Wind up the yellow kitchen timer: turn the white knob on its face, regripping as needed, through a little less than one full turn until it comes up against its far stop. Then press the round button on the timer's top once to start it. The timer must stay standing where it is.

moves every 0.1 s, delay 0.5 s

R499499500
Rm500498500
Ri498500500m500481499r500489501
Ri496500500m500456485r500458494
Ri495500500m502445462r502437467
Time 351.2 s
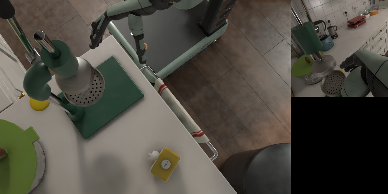C579 R486658305481567428407512535096t515488623i521606624m504606625r487607622e521638353

Rm502460457r503451448
Ri498500500m502484470r502479458
Rm501496488r501497480
Rm500499494r500499493
Ri499500500m500500495r500500495
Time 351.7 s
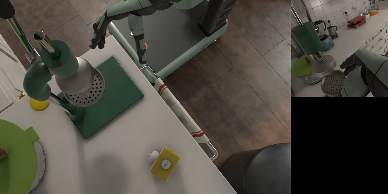C579 R486658305481567428407512535085t515488623i518605624m504571617r487575620e521638353

R506498499498500504500t500503501i500496501
R518494497496500510500t500507502i500493502
R529493489492499518500t500510501i500491501
R535494479489495524500t500511500i500490500
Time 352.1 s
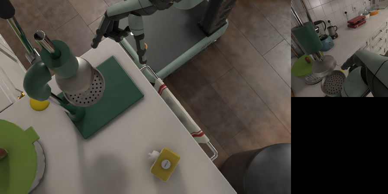C579 R486658305481567428407512535072t515488623i515605624m506543579r490540570e521638353

R533499466485490529500t500510500i500490500
R528504455483484533500t500510500i500490500
R521510446481478536500t500505500i500495500
R515514441481473538500t500504500i500496500
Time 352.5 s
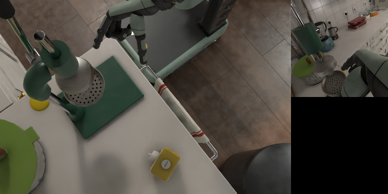C579 R487657304479566428407509535067t515491624i515601625m506544574r490540566e523639353

R510520439484467537500t500503500i500498500
R505524441488463536500i500496500
R501531447495458532500t500507500i500492500m500500498r500501498
R498535456502455529500t500501500i499500500m500500501r500501500
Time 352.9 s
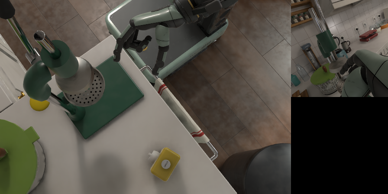C579 R497655295468548418405486529047t515504625i515588626m506544574r490540566e535651352

R496542468510455523500i500502500m500500501r500500501
R494547479516458517500i500504500
R494551489521466512500
R494553497523475510500
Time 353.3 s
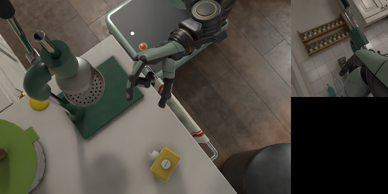C579 R502659276482520404412452506040t515509625i515583625m506544574r490540566e530672348

R495556504524486509500
R496559508525495508500
R497560510526502506500
R498561510526505503500
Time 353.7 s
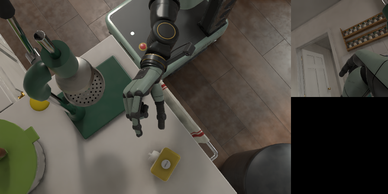C579 R504672263525528407438431462038t515510625i515583625m506544574r490540566e506684345

R500561508526505500500
R503562504526502496500
R504550501521499494500
R502531499
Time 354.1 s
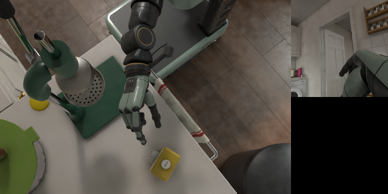C579 R504688264536549421452437439039t515510625i515583626m506544574r490540567e500686345

R500514500507499498500
hold
hold
hold
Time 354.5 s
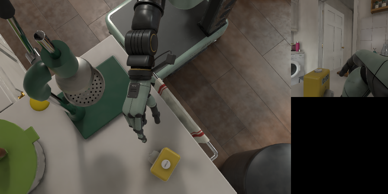C579 R504708267533569436451455426039t515510625i515583626m506544574r490540567e502690345

hold
hold
hold
hold
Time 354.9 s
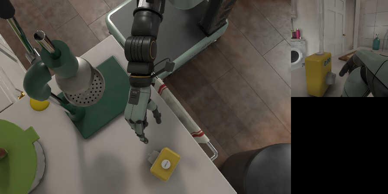C579 R505716267536575445450466421039t515510625i515583626m506544574r490540567e502692342

hold
R496501489498502505500
R494503478497504511500t500502500i500499500
R494507466495506518500t500505500i500495500
R498510460494507522500
R503510464493507522500t500504500i500495500
R506509471494506519500t500503500i500496500
R508507480495503513500t500499500i500499500
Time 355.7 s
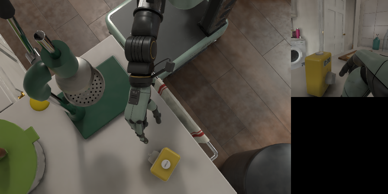C579 R505717266535575445450465421039t515510625i515583626m506544574r490540567e502692342

R507506485t500504499i501495499m500500499r500500499
R505504491t500501500i500499500m500499500
Rt500502500i500498500m500499500
Ri500501500m500500501
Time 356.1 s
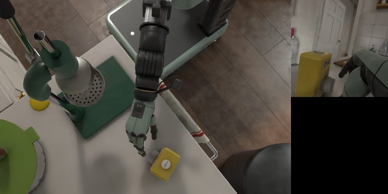C579 R503720255516578439453451426032t515515625i515578626m506544574r490540567e507696333

Ri500501500m500501500
hold
hold
R499500500500501501500t500504500i500497500
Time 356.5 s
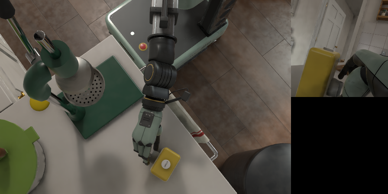C579 R505722249505576435457443430027t515517624i515574625m506543574r490540566e512700328

R499500500500502501500t500507500i500493500
Rt500510500i500490500
Rt499500500i500495500
Rt500501500i500499500
R498499500502500499500t500507498i500494498m500500499
R498499500506500496500t501513497i501488497m500500497r500500497
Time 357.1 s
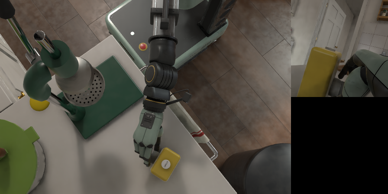C579 R505722249505576435457443430026t515518624i515575625m506544574r490540566e512700327

R497498498513501492500t501517496i502484496
R496497497522501486500t501516496m500500497r500500497
R495497495531500480500m500500497r500500497
R495498494539499475500m500500497
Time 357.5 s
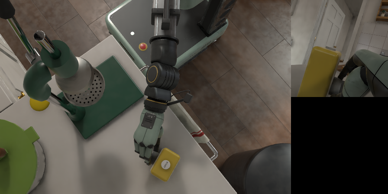C579 R505722249503576435457443430020t515522625i515569626m506544574r490540566e513700327

R496499493544499472500m500500497r500500497
R496499492547499470500
R496500492547499470500m500500497r500501497
R496502493545499471500
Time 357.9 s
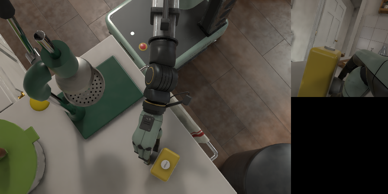C579 R504722249510584447451457424017t515524624i516567625m506544571r490540562e510692321

R496503494542499473500m500500497r500501498
R496503496536499478500
R497503497529500482500
R497502498520500489500t502516496m500501499r500502499
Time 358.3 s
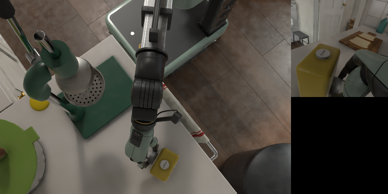C579 R504723248533593482446502416016t514524624i516568625m506544567r490540559e503680307

Rt501512497i501489497r500501499
R498500500505500497500t500504499i500496499m500500499r500499500
R499500501501500499500t500499500i500501500m500499501
R500498502493500504500r500499501
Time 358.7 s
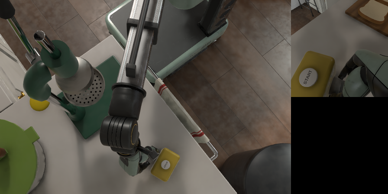C579 R504723247560576525457557431017t515524624i515567625m506544564r490542557e487674279

R501497503482500511500i500501500
R502495505469500520500t500499500i500501500
R503495507457500527500t500498500i500503500
R505495509447500533500t500494500i500507500m500500503r500500503
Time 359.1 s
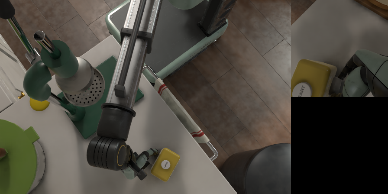C579 R504723247565568534461569439018t515523624i515568625m506545563r490542556e484674274

R505496511442500537500t500493500i500507500m500500506r500499505
R505496512441500537500t500496500m500500506r500499506
R505496512444500535500t500502500i500499500m500500506r500499505
R506497510454499528500i500499500m500500504r500500504
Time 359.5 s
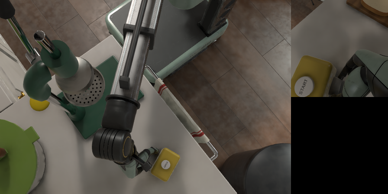C579 R504723247559577524456556430020t515521624i515569625m506544564r490541557e488674281

R507498508466498520500i500499500m500500503
R507499505480498512500
Rr500500501
hold
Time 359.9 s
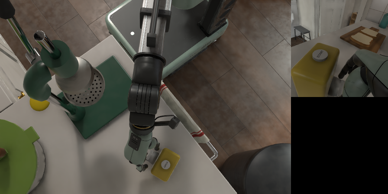C579 R504723248527593475446493416030t515515624i515577625m506544570r490540562e505683310

hold
R499499501499500500500
hold
hold
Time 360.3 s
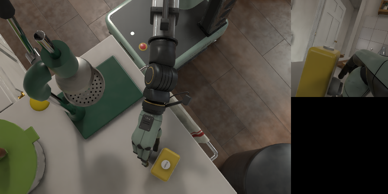C579 R505722249505579439455447428026t515518624i515575625m506544574r490540565e512698326

hold
R499500499499498500500t500502500i500499500
R499500498499497500500t500505500i500495500
Ri500492500
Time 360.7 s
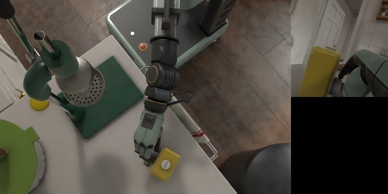C579 R505722249503577436456443430026t515518624i515575625m506544574r490540566e513700327

Rt500504500i500495500
Rt500499500i500495500
R498499500501500499500t500503499i500497499
R497498499507500496500t501508498i501493498m500500498r500500498
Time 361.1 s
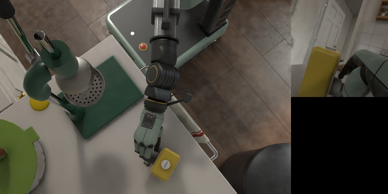C579 R505722249504576435457443430025t515519624i515575625m506544574r490540566e513700327

R497498498514500492500t501508499i501494499m500500497r500500497
R496497496523500486500m500500497r500500497
R496497495532500481500t501509499i501493499m500500497r500500497
R496498493539499476500t501510498i501491498m500500497r500500497
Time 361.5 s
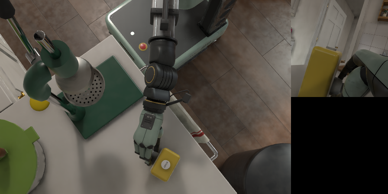C579 R505722248505576435458443430020t515521624i515569626m506544574r490540566e512700327

R496498493544499473500t501511497i501490497m500500497r500500497
R496499493547499471500t501513497i501488497m500500497r500501497
R496499493548499471500t501514497i501487497m500500497r500501497
R496500493546499473500t502515497m500500497r500501497
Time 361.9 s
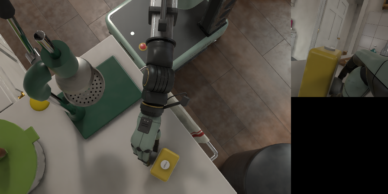C579 R505723248512584447453458422018t515523624i516568625m507544571r490540563e511696324

R496501494543499475500i502486496m500500497r500501498
R496502495536499479500m500501498
R496502496529500483500
R496501498519500489500m500501499r500501499
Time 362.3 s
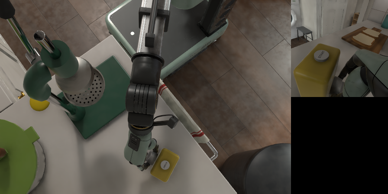C579 R504723247537592488449510415017t515524624i515567625m507544567r490541559e502680306

R497500499511500494500t501511498i501490498
R498500500505500497500t500504499i500496499
R498499501501500499500t500499500i500500499m500499501r500499501
R499498502493500504500i501500500
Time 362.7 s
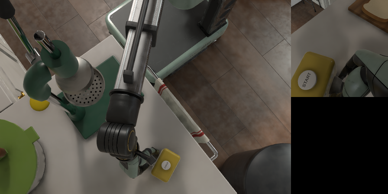C579 R505723247560576527459557429017t515524624i515567625m507544564r490542557e489674282

R500496503483500511500t500499500i501500500
R502495505469500519500t500499500i500501500
R504495507457501526500t500497500i500502500
R505495509447501532500t500494500i499507500m500500503r500499503
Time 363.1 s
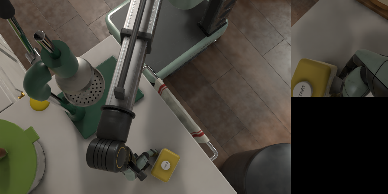C579 R505723247565567536463569437018t515524624i515568625m507545563r490543556e484675273

R505496511441501535500m500500506r500499505
R505496512440500535500t500497500i500505500m500499507r500499506
R505497512444500533500t500501500i501500500m500500506r500499505
R505497511454499527500i500499500m500500504r500500504
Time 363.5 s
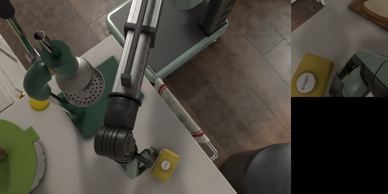C579 R504723247556580522456551426021t515521624i515570625m507544564r490542557e488674280

R506498509465499520500
R505498506478498512500
R504499503m500500501r500500501
hold
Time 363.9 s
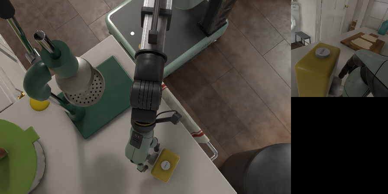C579 R504723247524592469449485415029t515516624i515577625m507543571r490541563e504683309

hold
hold
hold
R498501497499496500500t500501500i500499500
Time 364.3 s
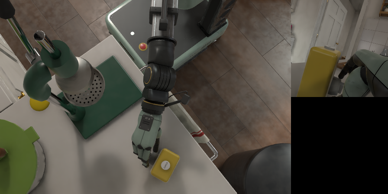C579 R505722248506578438457446428026t515518624i515576625m507543573r490541566e511698326

R497502494499493501500t500505500i500495500
R496502494499493501500t500508500i500492500
Rt500501500i500499500
R498499499500498500500t501504499i501497499m500500499r500500499
R498498500502499499500t501509498i502492498m500500497r500500497
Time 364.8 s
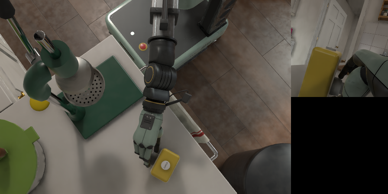C579 R505722248506576436458443429026t515518624i515576625m507543574r490541566e512700327

R497498499508500496500t501515497i502486497
R497497497516500492500t501512498i501490498m500500497r500500497
R497497495526500487500i501490498m500500497r500500497
R497497494534500483500t501513497m500500497
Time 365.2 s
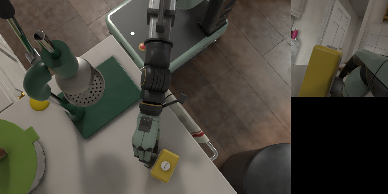C579 R505723247509576436463442427019t515523624i515570625m507543574r490541566e509701325

R496498493541499479500i501489498m500500497r500500497
R496498493545500477500t502515496i501488497m500500497
R495499493548499476500t502514497i501487497m500500497r500501497
R496500493549500476500m500500497r500501497
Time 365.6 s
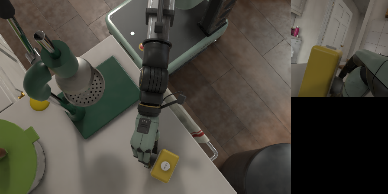C579 R504723246512580441462448423017t515524624i516568625m507544571r490541563e508698324

R495501493547500477500
R496502494544500478500m500501498r500501498
R496502495537500482500
R496502496530500485500
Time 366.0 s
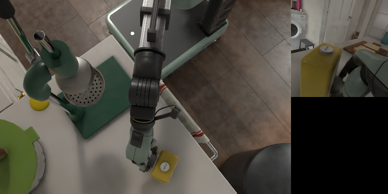C579 R504723246529592474455489411016t515525624i516568625m507544567r490541559e502684309

R497501498520500490500
Rt502511498i501491498
R498500500506500498500t501504499i501497499
R499500500501500500500t500499500i500500499
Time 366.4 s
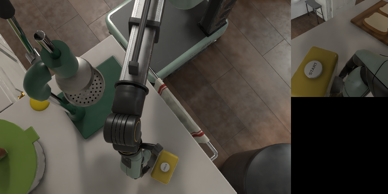C579 R504723245552583519460543419016t515524624i515568625m507544564r490542556e491674284

R499498501493500504500i500501500
R500497503482500509500t500499500
R501495506468500516500
R503496508456500522500t500498500i500502500
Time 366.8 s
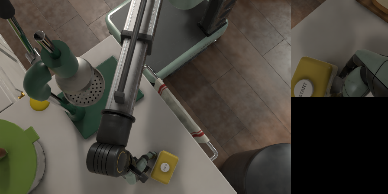C579 R504723245562568539467568434017t515524624i515568625m507545563r490542556e484675270

R504496510446500527500t500494500i500506500m500499503r500499503
R505496511440500530500i500506500m500500506r500499505
R504496512440500530500i500505500m500500506r500499505
R504497512443500528500t501501500i500500501m500500506r500499506
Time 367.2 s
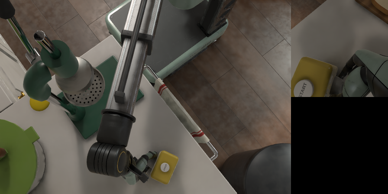C579 R504723245560571536466564431020t515522624i515570625m507545563r490542556e485674272

R504498511451500524500m499499505r500499505
R504499509462500518500i500499500r500499504
R503499506475499511500t500501500m500500502
Rr500500501
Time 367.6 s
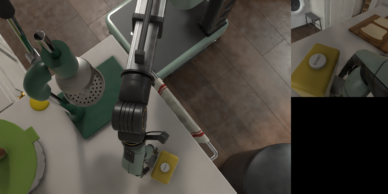C579 R504724245538592494456513411027t515517624i515575625m507544566r490542558e497679299

R501499502
R500499501498500501500
hold
hold
